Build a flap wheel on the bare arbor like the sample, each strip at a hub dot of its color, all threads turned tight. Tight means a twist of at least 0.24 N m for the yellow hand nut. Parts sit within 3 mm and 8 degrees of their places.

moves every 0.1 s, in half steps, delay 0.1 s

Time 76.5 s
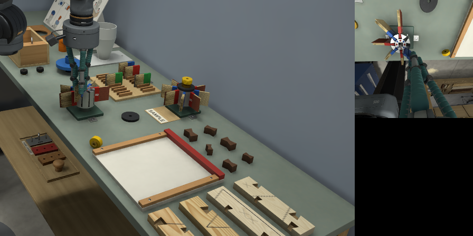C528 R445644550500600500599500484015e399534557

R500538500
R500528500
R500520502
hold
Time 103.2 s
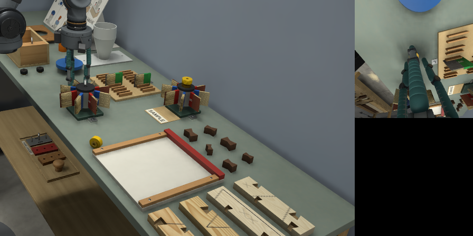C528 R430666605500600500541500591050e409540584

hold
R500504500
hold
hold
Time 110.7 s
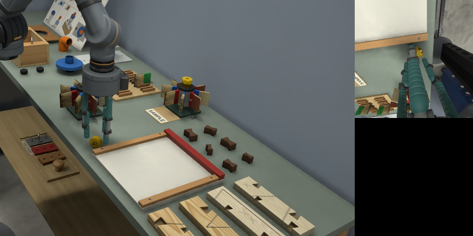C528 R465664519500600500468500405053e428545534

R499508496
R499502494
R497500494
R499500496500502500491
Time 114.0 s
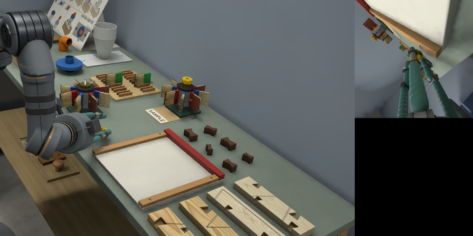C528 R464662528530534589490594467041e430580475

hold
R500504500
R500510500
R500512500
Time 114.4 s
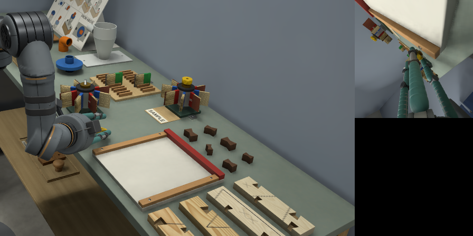C528 R464662528530534589490594467041e430580475

R500510500
R500506500
R500504500
hold
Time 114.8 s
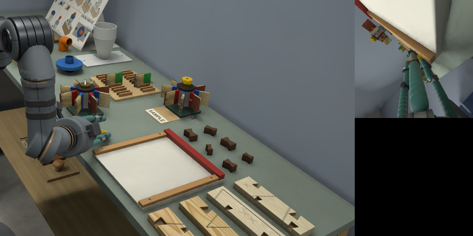C528 R464664528530534589490594468041e431582475

hold
R500502500498500500511
R500500500
hold
hold
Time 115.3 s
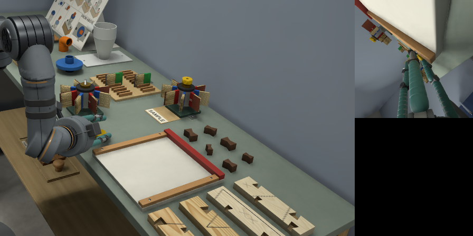C528 R464664528530534589490594467048e431582475

R500494500
R500490500496500503500
R500486502489500506500
R501482504481500507500
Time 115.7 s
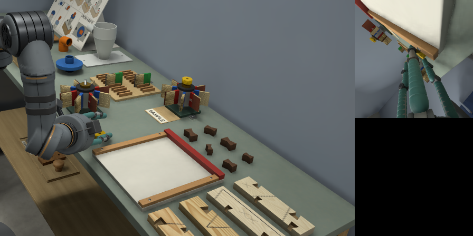C528 R464663528529537588488593465052e431580476

R501482506473500510500
R501482504467500510500
R501484504465500511500
R503484506465498513500
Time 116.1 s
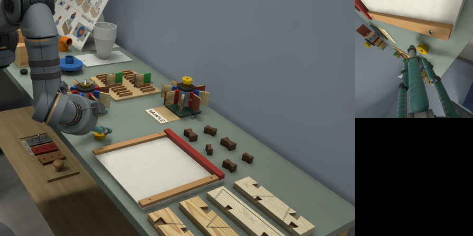C528 R464659528527557578482582446052e429565486

R503488504467498512500
R501492504467498512500
R500494502465500513500
R500494502465500513500
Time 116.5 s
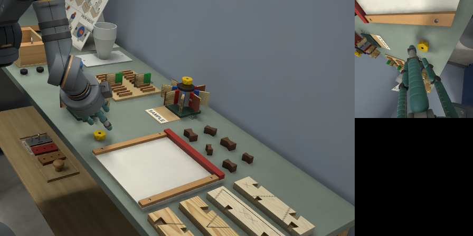C528 R464656529520576561476565427052e426552503

R500498500465500511500
R500502498465498511500
R500502500465500513500
R500502500465500513500
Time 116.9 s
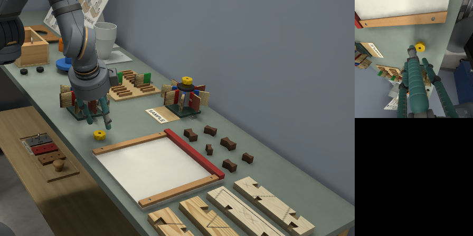C528 R464656529513591539472542413052e423544519

R500504500465500513500
R500504498465500513500
R500504500467500510500
R500504500469500510500
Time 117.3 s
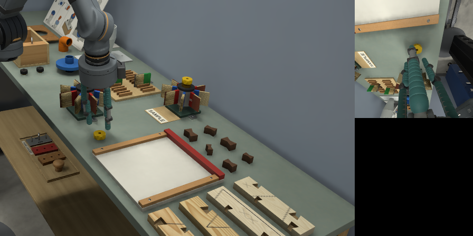C528 R464657529505599515469516406052e422542532

R502502500477500507500
R502502500485500506500
hold
hold
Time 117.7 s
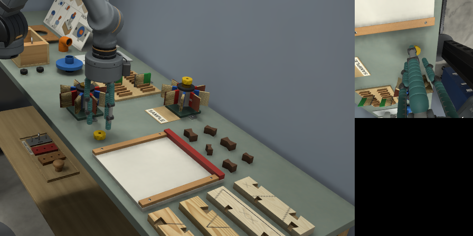C528 R465657529500600501469501405052e424542541

hold
R497502490
R494506485
R496512486
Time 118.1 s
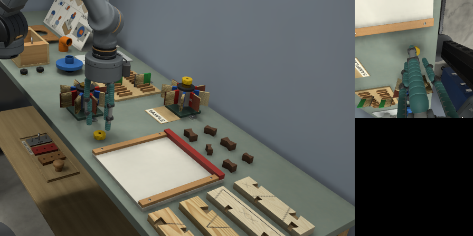C528 R464658528500600500469500405052e424542541

R497518492
R500532498
R500542500
R500536500
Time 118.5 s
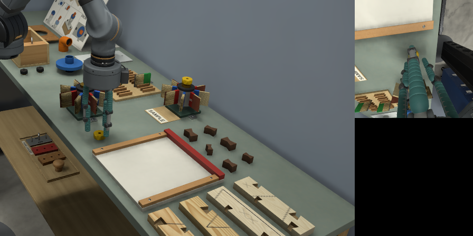C528 R464663527500600500469500405052e426544539

R500522500500500498473
R500512500
hold
hold
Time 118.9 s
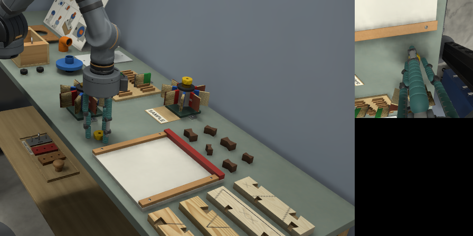C528 R464668526500600500469500405044e430547538

hold
hold
hold
R500500500500500500491
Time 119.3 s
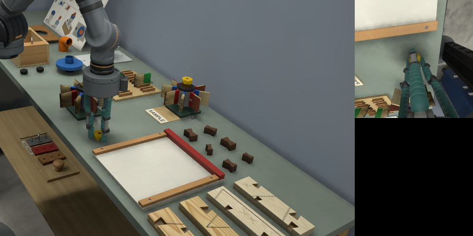C528 R464668526500600500469500405033e430547538

hold
hold
R498480500
R498458500500496500500
R498446502500480500500
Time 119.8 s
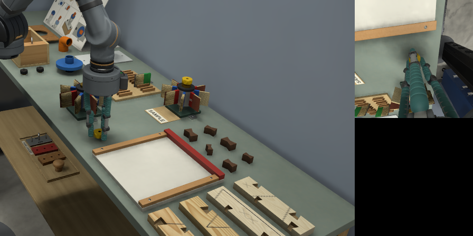C528 R464665526501600500469500405032e429546538

R499446504500462502500
R499446506500438502500
R497446510500418502500
R494448515500404500500
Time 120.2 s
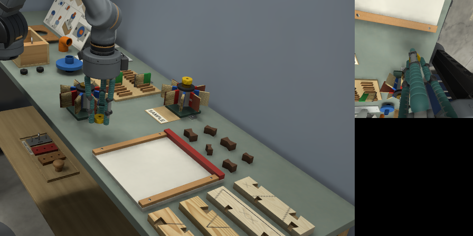C528 R463653528500600500505500400032e421541540

R490452517500396500500
R487454524500392502500
R486458530500390502500
R485464536500390502500
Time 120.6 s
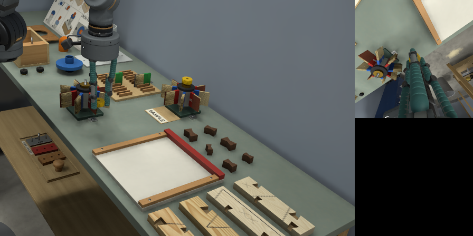C528 R461643531501600500566499425032e413536541

R481472541500390502500
R480480545500390502500
R478488547500390500500
R476494550502390502500
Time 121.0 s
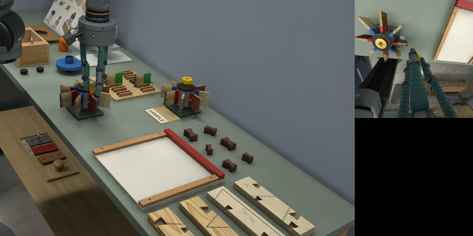C528 R457637541500600499600500507032e406534543

R476498550502390502500
R476500550500392502500
R477500552500396500500e483498510
R477500552502408500500e483498512
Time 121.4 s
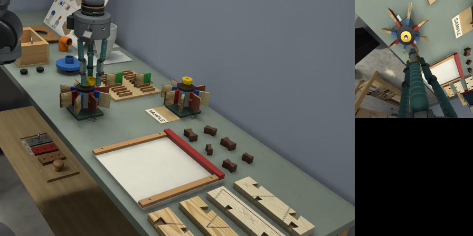C528 R452636552500600499564501577032e401533544

R476500550502424500500
R478500545500446502500
R481500541500468502500
R489500526500486500500
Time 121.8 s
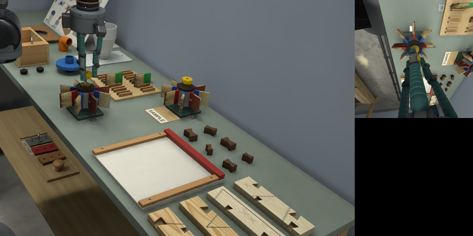C528 R447636562500600500518500598032e398533546

hold
R500500500502500500500
hold
hold
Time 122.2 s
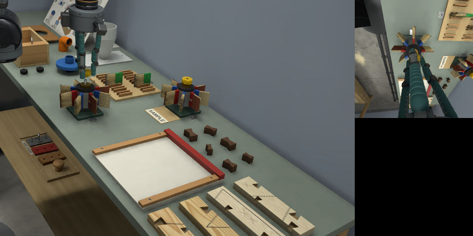C528 R446636564500600500515500599032e397533547

R502504500
R502510498
R502514498
R500514500
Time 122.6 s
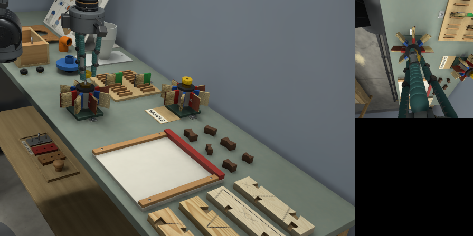C528 R446638564500600500515500599032e398533547

R500514500
R500514500
R500512500
R500510500
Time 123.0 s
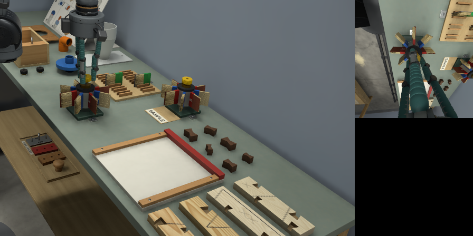C528 R446641564500600500515500599032e400533548

hold
hold
R500504502500510500507
R500504502500528500500
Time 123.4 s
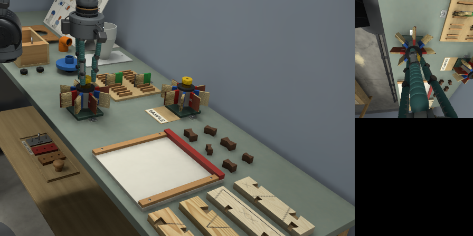C528 R446641564500600500515500599032e400533548

R500504502500566500500
R500504502500602500500
R500504502500618500500
R500504502500622500500
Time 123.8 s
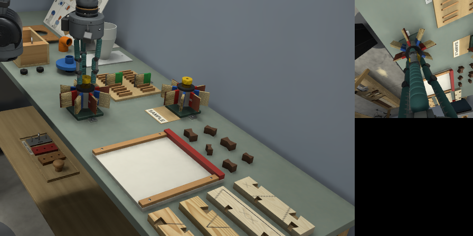C528 R446641564500600500556500583033e400533550

R500502502500622500500
R500502502500622500500
R500502502502622500500
R500502502502622500500
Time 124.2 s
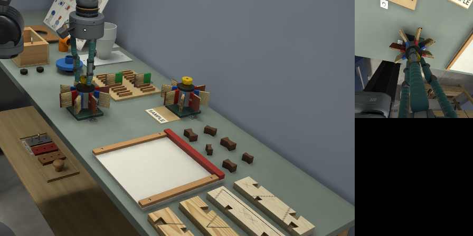C528 R446641564500600500600500497033e399533554

R500502502500622500500
R500502502500622500500
R500502502500622500500
R500502502500622500500
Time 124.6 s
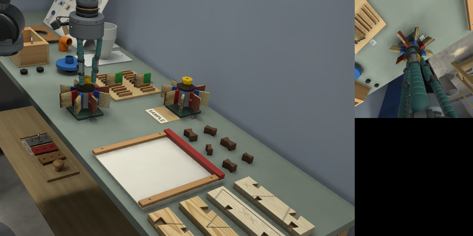C528 R446641564500600500560500420033e398533559

R500502502500622500500
R500502502500622500500
R500502502500622498500
R500502502500622498500
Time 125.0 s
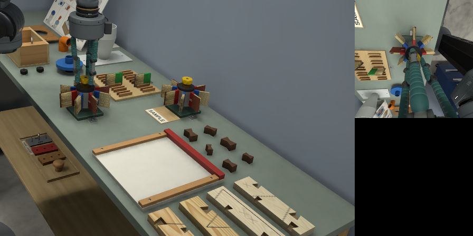C528 R446641564500600500475500403033e398534562

R500502502500622500500
R500502502500622500500
R500502502500622498500
R500502502500622498500
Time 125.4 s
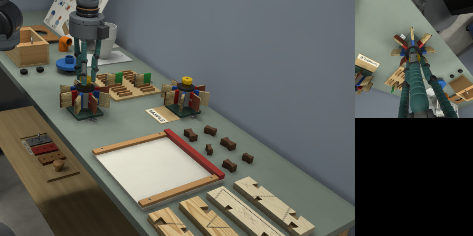C528 R446642564500600500409500459033e398534566

R500502502500622500500
R500502502500622500500
R500500502500622500500
R500500502500616500500
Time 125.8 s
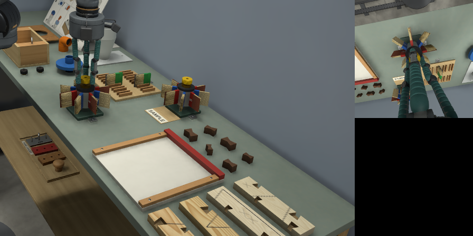C528 R446642564500600500407500535033e397535568

R500500502500594498500
R500500502500566498500
R500500502500534500500
hold
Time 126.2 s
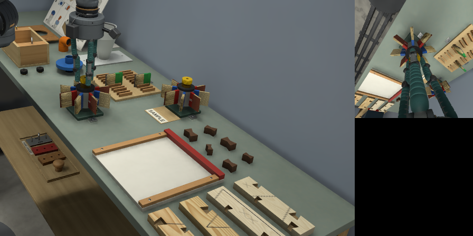C528 R446642564500600500451500587033e397535570

hold
R500500502500490500510
R500500502500472500509
R500500502500436500500
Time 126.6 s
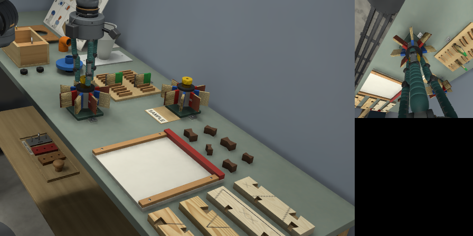C528 R446642564500600500451500587035e397536570

R500500500500404500500
R500500498500390500500
R500500498500388500500
R498500500500386502500
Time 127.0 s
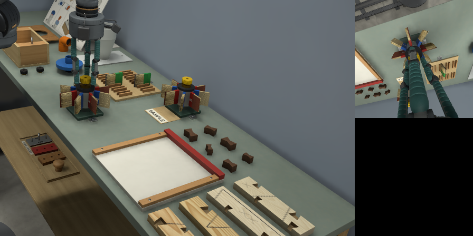C528 R446642564500600499410501545042e397535569

R500500500500386502500
R500500500500386500500
R500500500502386500500
R500500500500388500500
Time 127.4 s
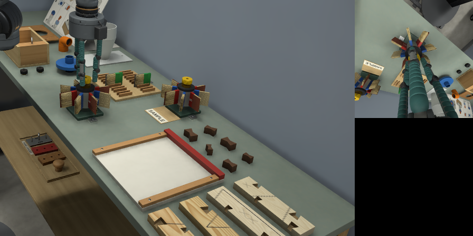C528 R446642564501600499412500453042e397534566

R500502500500388502500
R500500500500386502500
R500500500500386502500
R500500500500388500500
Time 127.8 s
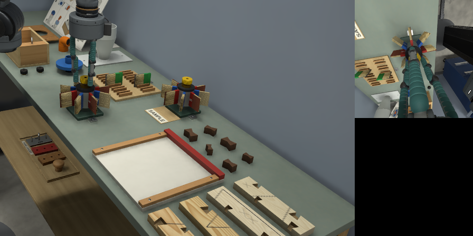C528 R446642564500600500476500403042e398534564

R500500500502388500500
R500500500502386502500
R502500500500386502500
R502500500500388500500
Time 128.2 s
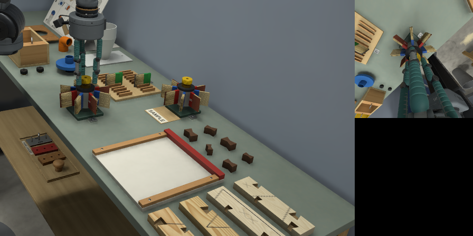C528 R446642564500600500548500412042e398533560

R500500500500388500500
R498500500500386500500
R500500500500386500500
R500500500500386502500
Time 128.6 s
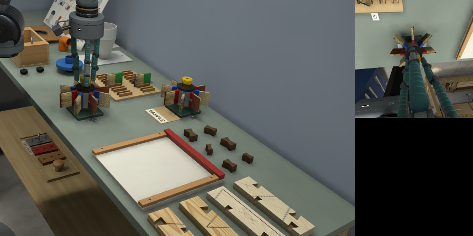C528 R446642564500600500597500477042e399533556

R500500500500388502500
R500500500502388500500
R500500500502390500500
R500500498500410500500
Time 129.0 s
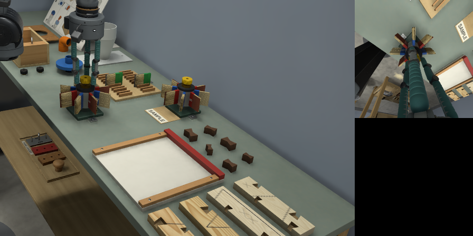C528 R446642564500600500576500566042e400533551

R500500500500440500488
R500500500500478500500
R500500500500516500500
R500500500500564500500
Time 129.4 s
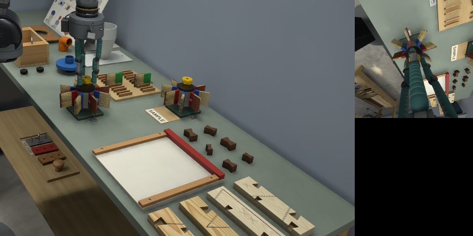C528 R446642564500600500549500587034e400533549

R500500502500602500500
R500500502500618500500
R500500502500620500496
R500500502500620500500
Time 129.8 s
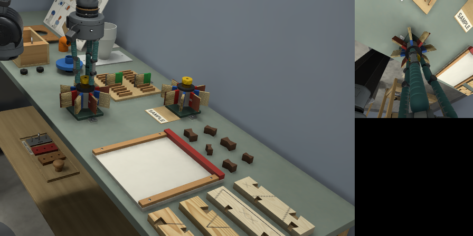C528 R446642564500600500595500532033e400533552

R500500502502622500500
R500500502502622500500
R500500502500620500500
R500500502500620500500
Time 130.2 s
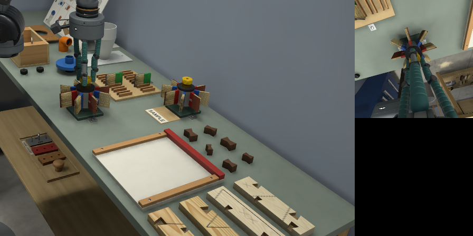C528 R446642564500600500584500446033e399533556

R500500502500620500500
R500500502500620500500
R500500502500620498500
R500500502500622498500
